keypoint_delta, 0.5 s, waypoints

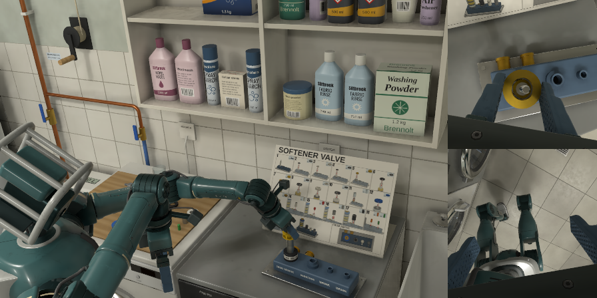R -196 747 911, 0 100 0, 20 0 -98, 110. L 117 941 1281, 42 87 27, 54 -1 -84, 42. Base. Camera 1092, -4 45 89, 100 9 0

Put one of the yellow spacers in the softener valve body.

R500500500 L501552499494501508502499496 B500500500
